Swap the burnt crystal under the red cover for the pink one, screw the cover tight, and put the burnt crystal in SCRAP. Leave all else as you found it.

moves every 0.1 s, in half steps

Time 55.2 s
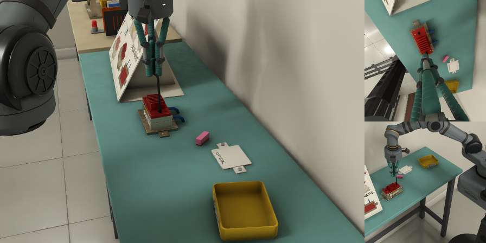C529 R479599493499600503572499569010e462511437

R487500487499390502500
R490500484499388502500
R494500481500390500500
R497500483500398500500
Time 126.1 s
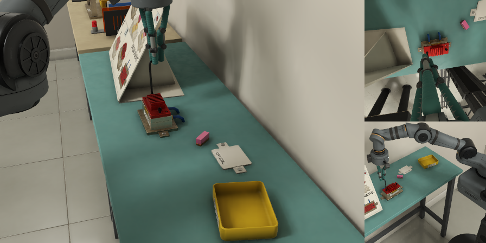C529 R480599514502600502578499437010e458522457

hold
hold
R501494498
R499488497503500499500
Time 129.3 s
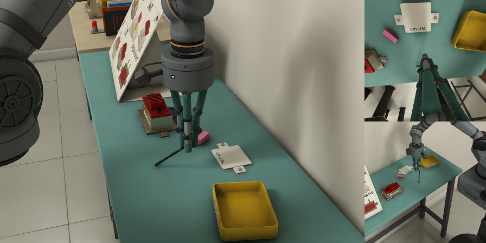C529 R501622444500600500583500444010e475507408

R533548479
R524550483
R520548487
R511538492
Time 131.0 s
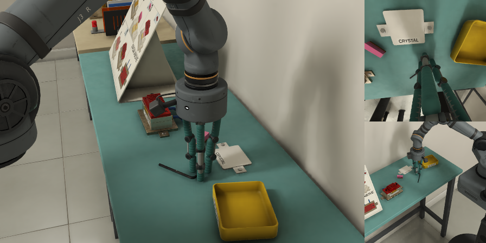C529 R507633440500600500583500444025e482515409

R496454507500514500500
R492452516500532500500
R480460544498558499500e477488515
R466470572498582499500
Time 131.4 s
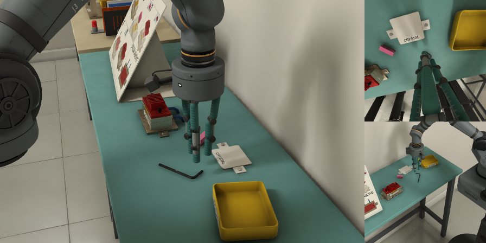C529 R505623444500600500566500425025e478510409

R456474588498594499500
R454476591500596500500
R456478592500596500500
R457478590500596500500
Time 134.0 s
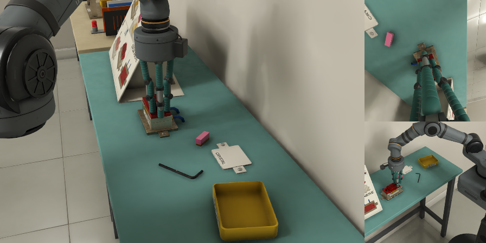C529 R483622487500600500421500439025e465519439

hold
hold
hold
hold
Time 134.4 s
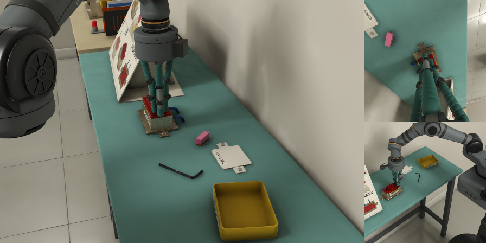C529 R483622487500600500421500439012e465519439

hold
hold
R500496500500490500500
R502492501500476500500
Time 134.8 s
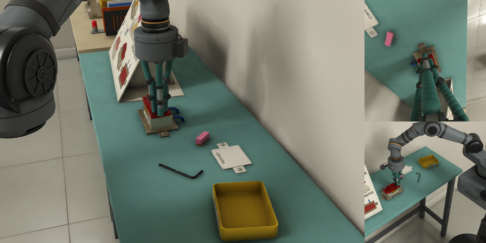C529 R483622487500600500423500436012e465519439

R502494501500462500500
R504498502500454500500
R504498502500450500500
R502498501500454500500
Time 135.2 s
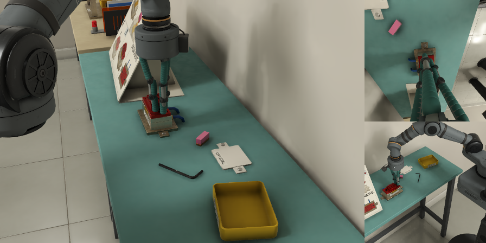C529 R484621488500600500448500415012e465518439

R502498501500460500500
R502492501500466500500
R501470498499474502500
R498450490499474502500e496472478
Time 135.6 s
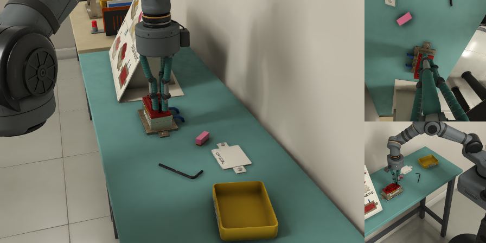C529 R484618488500600500472500404012e465517439

R489450463500448500500e490462457
R483468436500420500500
R480498428499408502500
R483530436498406504500
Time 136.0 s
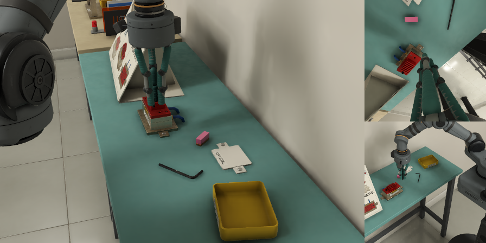C529 R481611476501600501524500403012e463508428

R490560462499410502500
R496576485499420502500
R497572496500442500500
R500558500500468500500
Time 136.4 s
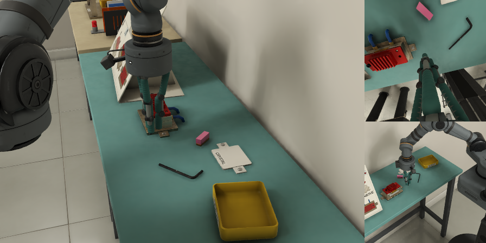C529 R479626471500600500574500432012e464514429

R501538498500486500500
R500522500
R500510500
hold
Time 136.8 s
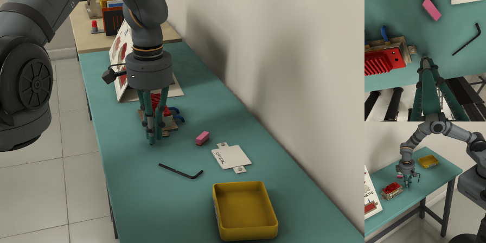C529 R479632471500600500578500437012e465517431

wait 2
R500500500
hold
R500500500500500500513
hold
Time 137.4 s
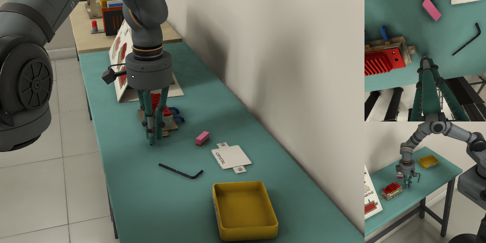C529 R479632471500600500578500437013e465517431

hold
hold
hold
hold
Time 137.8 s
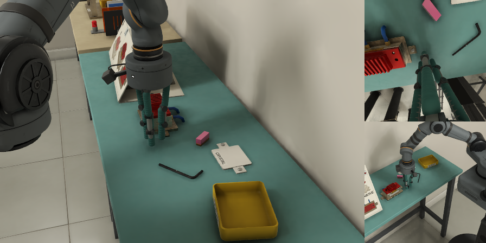C529 R479632471500600500578500437025e465517431

R500482500
R500462500500498500500
R500448500500490500500
R500442504500474500500
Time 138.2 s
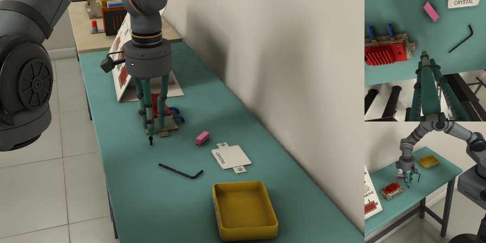C529 R479623471500600500582500442025e464513428

R499438529500446500500
R495440558499422502500
R492462588499414502500
R493486608500416500500
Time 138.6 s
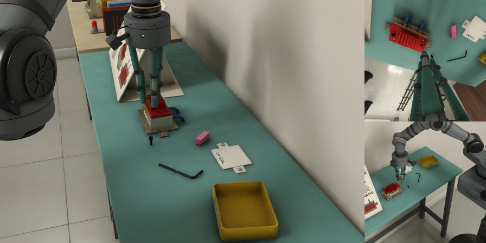C529 R478612485499600500600501495025e462510433

R492498614500418500500
R491500612500418500500
R493504599501426498500
R495510578503438499500
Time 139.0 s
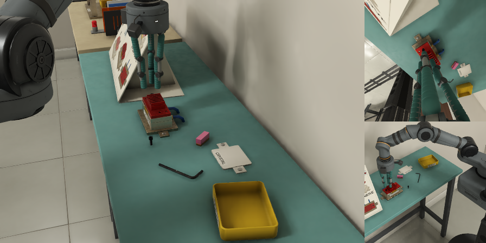C529 R476613508499600499586501550025e459521453

R497520546503460499500
R501528516503482499500
R502518501
R500506500
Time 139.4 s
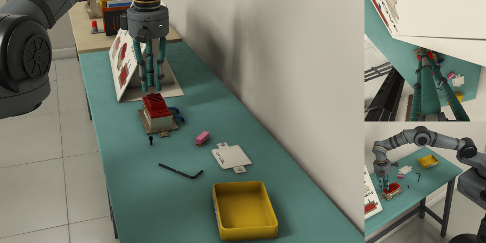C529 R476617512499600500579500561025e459527458

R499500502
hold
hold
hold
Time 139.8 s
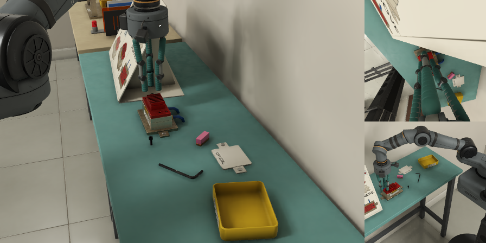C529 R476617512500600500579500561025e459526458

R501512498
R498524499499500497500
R500526500
R500522500
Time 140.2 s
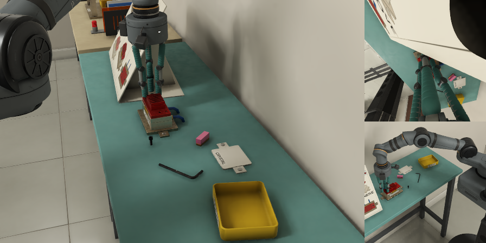C529 R476621512501600500579500561025e458528458

hold
R500502500
hold
R500500500500500500475
hold
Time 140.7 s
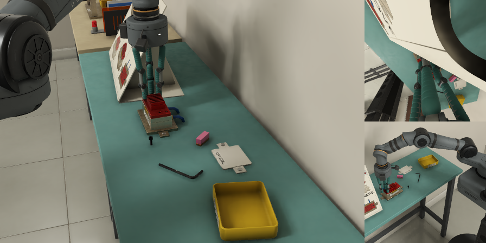C529 R476622512501600500579499561024e458529458

hold
R500500500
hold
hold
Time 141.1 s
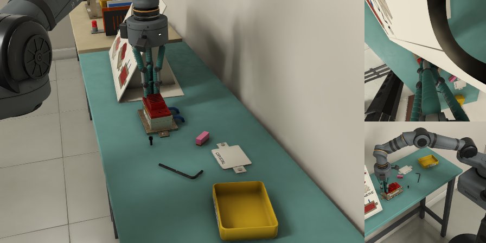C529 R476622512501600500579499561012e459529458

hold
hold
R500496500500488500500
R497494501500476500500
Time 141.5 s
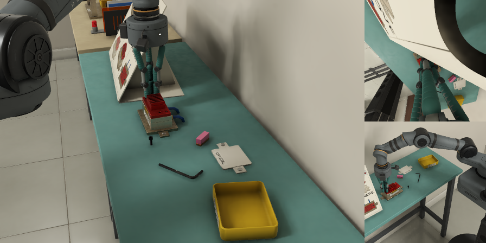C529 R476622512501600500577499564012e458529458

R497494501500464500500
R496496498499454502500
R496498498499450502500
R498498499500452500500
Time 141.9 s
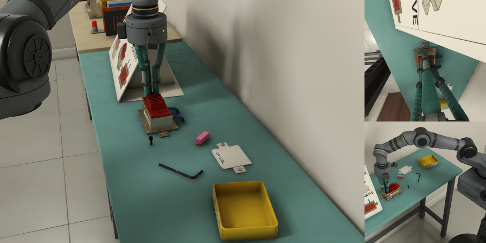C529 R475621511500600500553500585012e458528458

R498498499500460500500
R499492497500468500500
R500466496
R504440488500502500500e502470479
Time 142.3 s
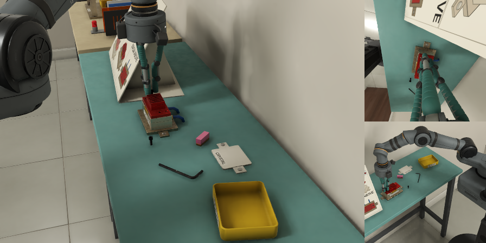C529 R475618511501600500531500595012e458525457

R517442453500518500500e513454451
R532464413499526502500
R542486389499528502500
R545500384499526502500
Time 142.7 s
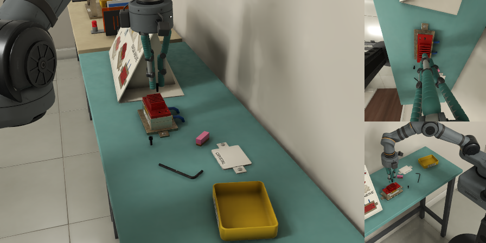C529 R482609495501600501547499588012e462514443

R541508386499526502500
R539516390499526502500
R530548412499528502500
R522580439497528501500
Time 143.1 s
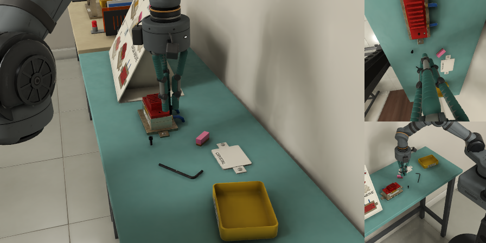C529 R490614472500600501564499577012e469509427

R512586472498520499500
R503574495500512500500
R498550499500506500500
R500526500
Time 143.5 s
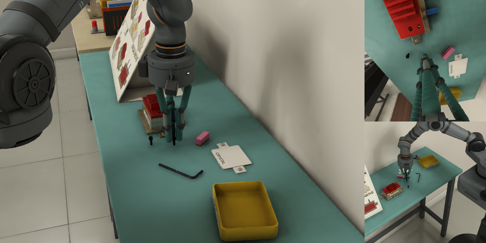C529 R491630468500600500572500570012e472517429

R501510498
hold
R500502500
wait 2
R500500500
hold
R500498500
